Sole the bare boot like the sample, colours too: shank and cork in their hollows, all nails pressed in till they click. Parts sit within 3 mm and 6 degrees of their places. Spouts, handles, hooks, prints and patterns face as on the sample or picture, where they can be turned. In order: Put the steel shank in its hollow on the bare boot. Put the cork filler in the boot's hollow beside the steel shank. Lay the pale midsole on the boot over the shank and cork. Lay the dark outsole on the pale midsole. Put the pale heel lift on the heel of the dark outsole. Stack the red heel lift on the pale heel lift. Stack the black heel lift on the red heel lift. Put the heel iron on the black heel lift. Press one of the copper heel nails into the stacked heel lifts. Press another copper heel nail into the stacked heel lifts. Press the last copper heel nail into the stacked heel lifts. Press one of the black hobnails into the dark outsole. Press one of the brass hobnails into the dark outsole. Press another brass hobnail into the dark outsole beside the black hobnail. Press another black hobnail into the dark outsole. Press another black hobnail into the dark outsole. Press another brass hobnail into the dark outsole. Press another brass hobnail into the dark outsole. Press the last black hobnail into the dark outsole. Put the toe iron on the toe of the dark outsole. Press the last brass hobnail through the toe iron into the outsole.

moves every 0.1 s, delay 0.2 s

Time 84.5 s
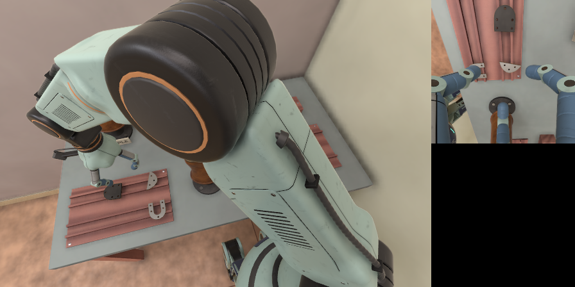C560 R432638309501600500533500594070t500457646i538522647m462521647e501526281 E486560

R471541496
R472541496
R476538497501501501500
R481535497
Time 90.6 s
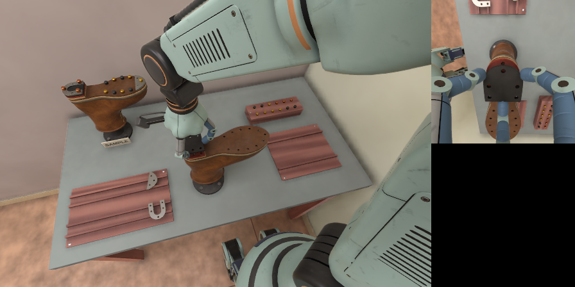C560 R489612318500600500527500596055t500465646i530517646m469518646e543503267 E486560

R500502500
R500504500500499500500
R500505500
R500505501
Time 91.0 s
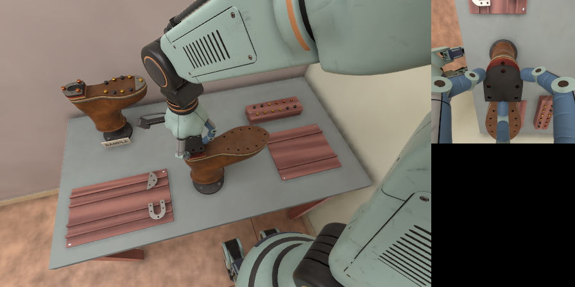C560 R489613318500600500527500596055t500465646i530517646m469518646e543503267 E486560

R500505501
R500505500
R500505500
R500505500i487491495
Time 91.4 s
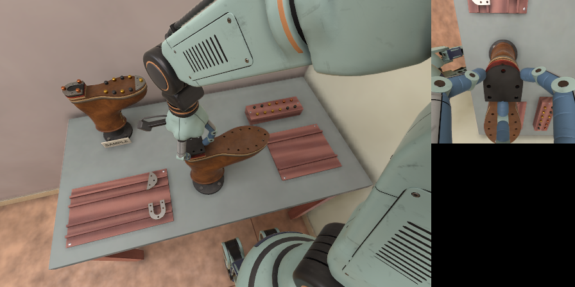C560 R489615318500600500526500596055t500465646i530517646m469518646e542504268 E486560

R500504500
R500503500
hold
hold
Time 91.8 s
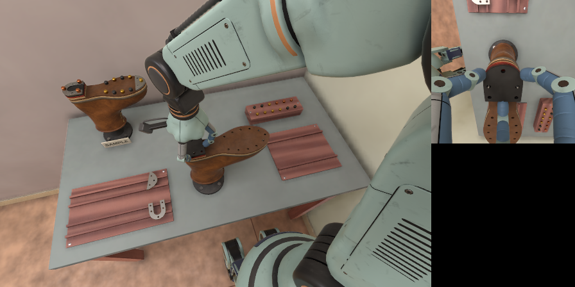C560 R489617318500600500526500596055t500465646i530517646m469518646e541504269 E486560

Rt500509498i489493497m511494497
Rt500504499i495497499m505497499
Rt500499500i501500500m499500500
Rt500497500i502501500m498501500
Rt500495500i504502500m496502500
Rt500493500i506504500m494504500
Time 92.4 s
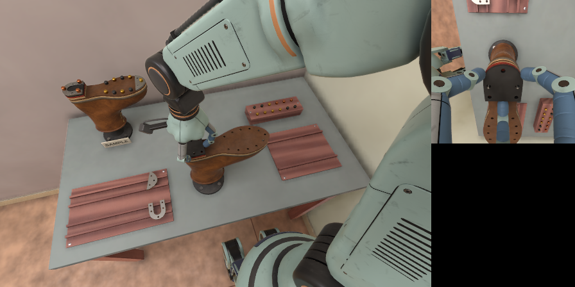C560 R489618318500600500526500596057t500463646i532518647m468518646e541504269 E486560

Rt500495500m495503500
Ri503502500m497502500
Ri501501500
hold
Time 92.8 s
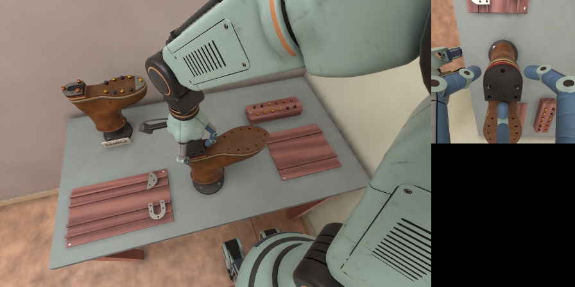C560 R489618318500600500526500596070t500457646i537521647m463521646e541504269 E486560

hold
R500494500
R498487499t500501500i499499500m501500500
R493483494500498500500i499500500
R486482489499496500500
R477482482499494500500
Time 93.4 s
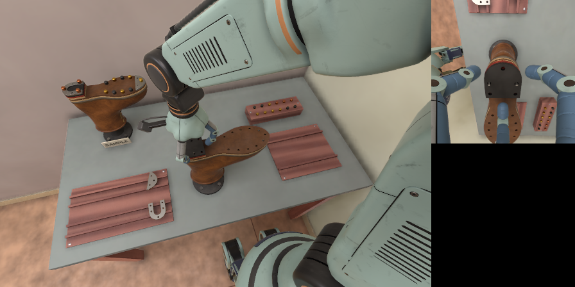C560 R488614317500600500526500597070t500457646i537521647m463521646e543504267 E486560

R469484476500492500500
R465494472500491500500
R464505471500491500500
R464518473499491501500
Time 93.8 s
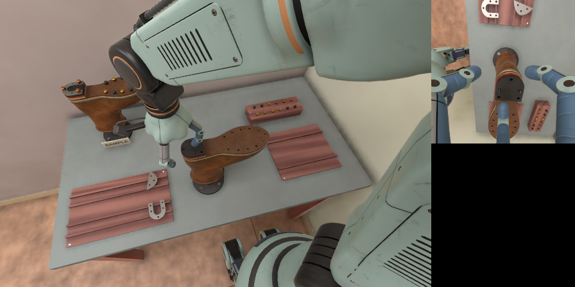C560 R479607310500600500518500598069t500458646i537521647m463521646e542503266 E486560

R468527476499492501500
R474536480500492501500
R480542484500492501500
R486546489500491500500
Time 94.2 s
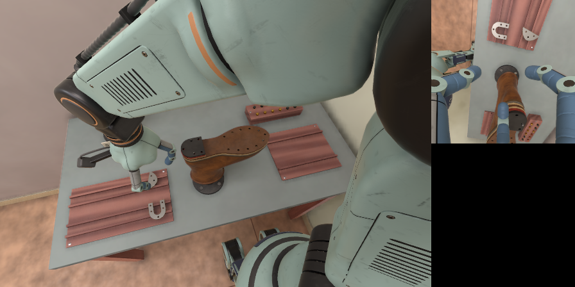C560 R462616297501600500503500600069t500458646i537521647m463521646e529507269 E486560

R489549492500491500500
R492550494499492501500
R494549495500492501500
R496549497500492501500
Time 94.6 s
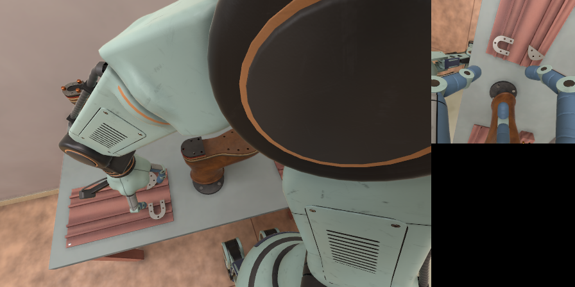C560 R457634293501600500491500600069t500458646i537521647m463521646e518512272 E486560

R497549497500492501500
R498545499500493501500
R499540499500494501500
R500529500500496500500
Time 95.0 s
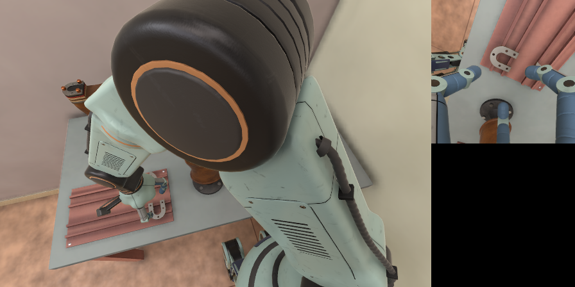C560 R455655291500600500479500598069t500458646i537521647m463521646e504522277 E486560

R500518500500497500500
R500509500
hold
hold
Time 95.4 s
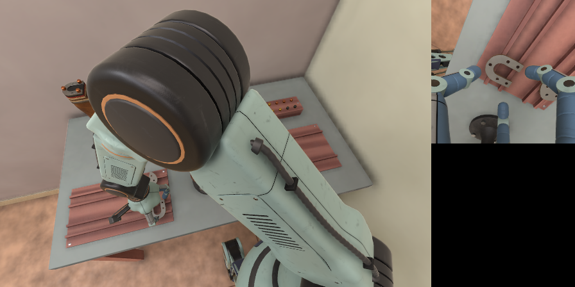C560 R454669291500600499472501596069t500458646i537521647m463521646e496530281 E486560

hold
R500506500
R500512499
R500514499
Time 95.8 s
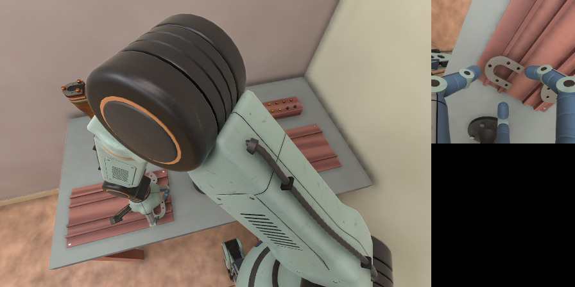C560 R454670291500600500472500596069t500458646i537521647m463521646e496531281 E486560

R499513500
R500511500
R500509500
R500505500
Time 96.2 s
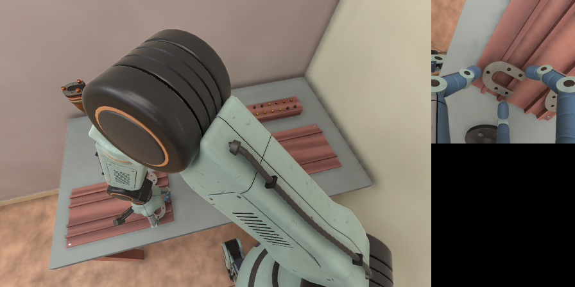C560 R454676290500600499472501596069t500458646i537521647m463521646e493535282 E486560

hold
R500500500
Rt500505500i496497500m504497500
hold
Ri496497500
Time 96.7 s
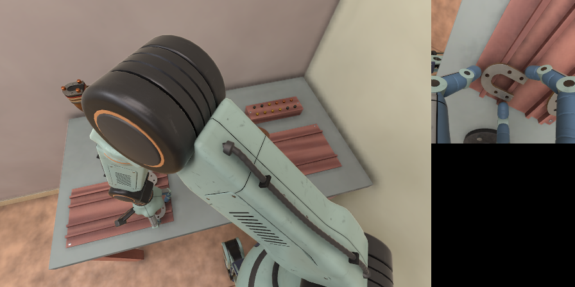C560 R454678290500600500472500596069t500458646i536521647m463521646e491536283 E486560

Rt500505500i496497500m504498500
Rt500505500i495498500m504498500
Rt500499500i500501500m504498500
Rt500503499i496498499m504498499
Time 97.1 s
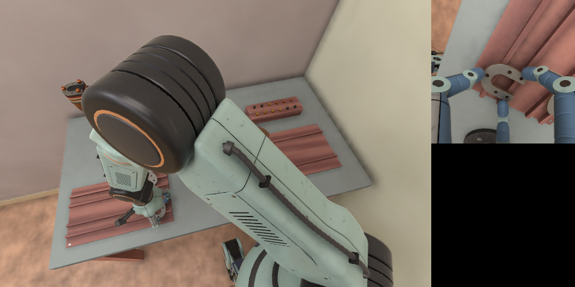C560 R454677290500600500472500596058t500464647i532518647m467518646e491536283 E486560

Rt500507498i490494497m509495497
Rt500509498i488494497m510494497
Rt500507499i488494497m511495497
Rt500507498i487494496m512494496
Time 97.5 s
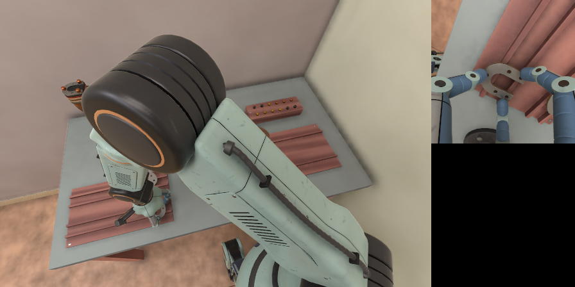C560 R454677290500600499472500596052t500468646i531517646m469516646e491536283 E486560

Rt500508498i486493496m514494496
Rt500509497i485493495m515493495
R500500500t500510497i484492495m516493495
R500496500t500511497i483491494m517492495
R500490500i481491494m518491494
R500485500501503500500t500510496i480491493m519492493
R500481500501507500500
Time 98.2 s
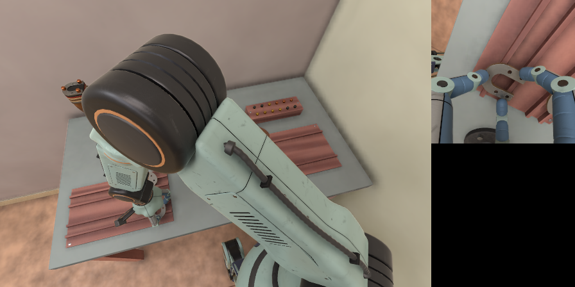C560 R454677290500600500472500596050t500470645i531515646m469515646e492536282 E486560

R501474500500511500500
R501467501499514500500
R503465502500516500500
R504464503500517500500
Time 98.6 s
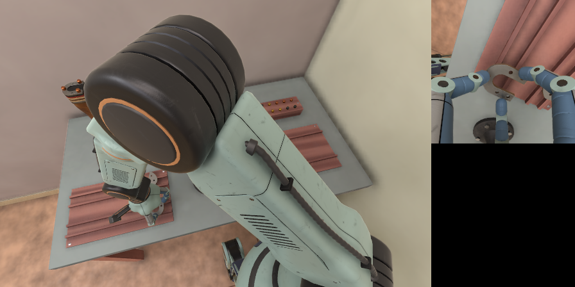C560 R454668290500600500482500598049t500471645i531515647m469515646e497529280 E486560

R504464503500516500500
R505464504500516499500
R507465505499516499500
R508465506499517500500
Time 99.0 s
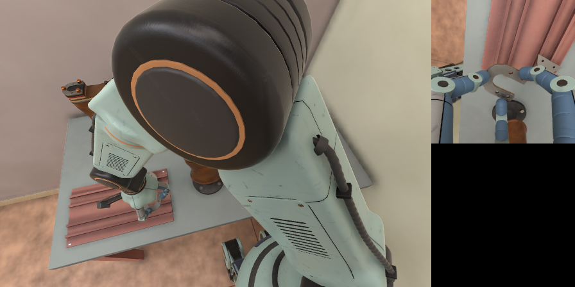C560 R456652292499600500506500600049t500471645i531515647m469515646e507520277 E486560

R509466507500517500500
R510466508500517499500
R512467509500516499500
R513467511500516500500
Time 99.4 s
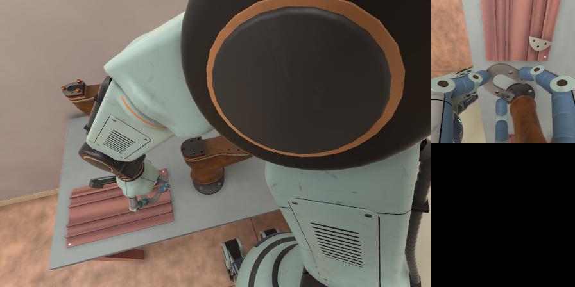C560 R459637294499600500531500595049t500471645i531515647m469515646e518513273 E486560

R515468512500516500500
R516469513500516499500
R517471514500517499500
R518474514500517500500
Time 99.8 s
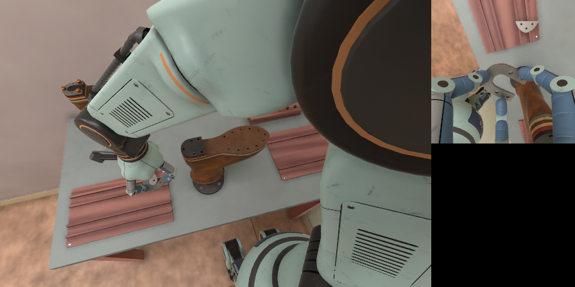C560 R465622299499600500554500584049t500471645i531515647m469515646e529507270 E486560

R519477514500517500500
R519480515500517499500
R519485516500517499500
R519489516500517499500
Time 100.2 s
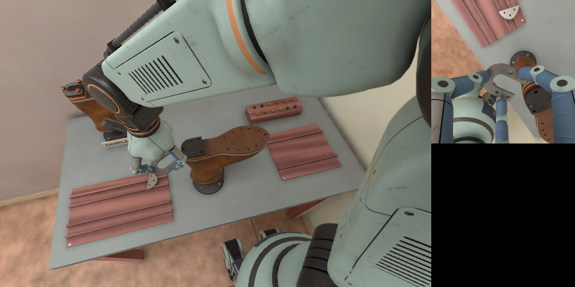C560 R473611305499600500574501568049t500471645i531515647m469515646e539504267 E486560

R520496515500517499500
R520501515501517500500
R518507515501515500500
R516511513500513500500
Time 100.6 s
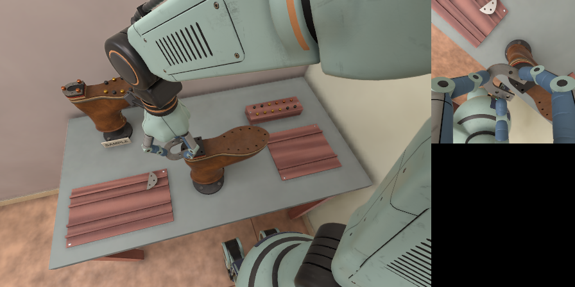C560 R481606312500600500589500546049t500471645i531515647m469515646e543503265 E486560

R512511509500510499500
R508509506500507499500
hold
R501501501
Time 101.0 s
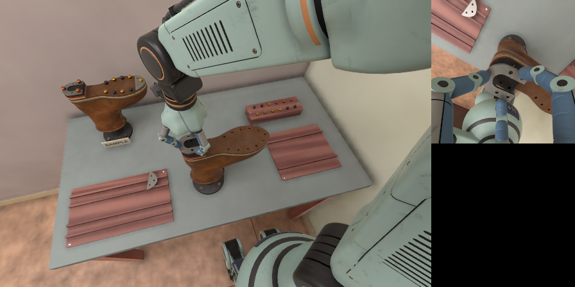C560 R489610317500600500596500527049t500471645i531515647m469515646e544503266 E486560

R500500500501500500500
hold
hold
hold
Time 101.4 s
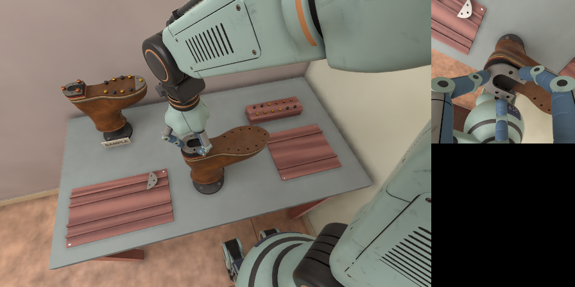C560 R490611318500600500597500525049t500471645i531515647m469515646e544503267 E486560

R499501500
R498504500
R498505499
R499505499
R500504500
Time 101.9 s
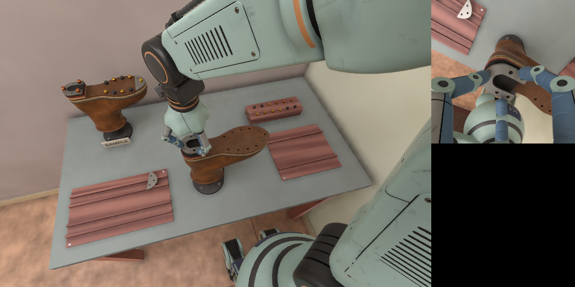C560 R489612318500600500597500525049t500471645i531515647m469515646e543503267 E486560

R500504500
R500503500
hold
hold
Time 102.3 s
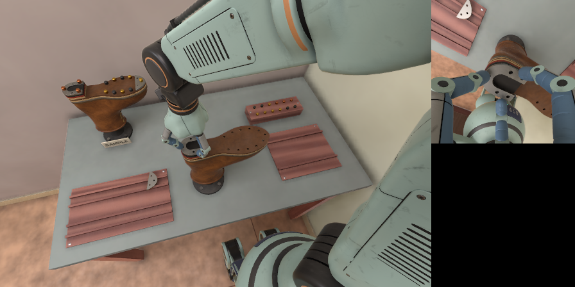C560 R489614318500600500597500525049t500471645i531515647m469515646e542504268 E486560

R500500500t500509497i481492493m519492494
Rt500504499i487495496m513496496
Rt500494501i498502499m502502499
Rt500488501i505506500m495506500
Rt500486501i507507500m493507500
Rt500491501i507507501m493507501
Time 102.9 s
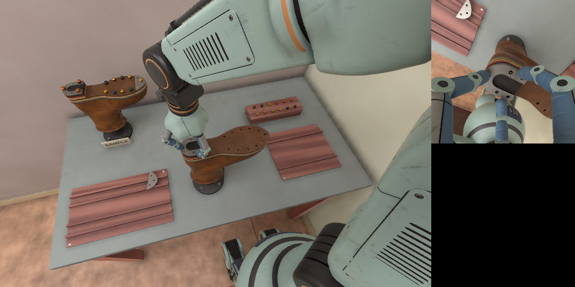C560 R489614318500600500597500525051t500469645i531515646m469515646e542504268 E486560

Ri504503500m496503500
Ri501501500m499501500
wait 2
Rt500498501i501500501m499500501
Rt500489503i510505503m491505503
Rt500475503i522512503m479512503
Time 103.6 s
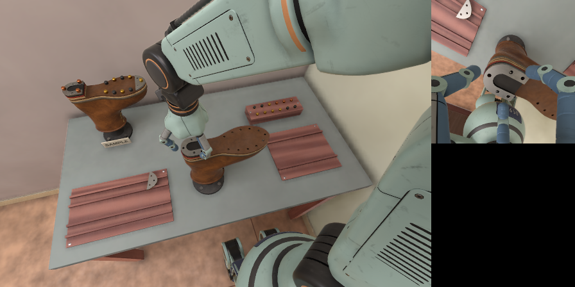C560 R489614318500600500597500525071t500457647i537522647m462522647e542504268 E486560

Rt500470500i529517500m471517500
Rt500475497i525514497m475514497
Rt500483497
Rt500491498
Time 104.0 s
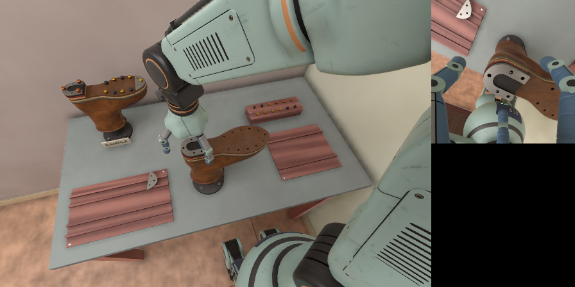C560 R489614318500600500597500525125t500430649i561535650m439535650e542504268 E486560

Rt500496499
Rm499501500
R501497501t500513500i490495500m510494500
R503491504500499500500
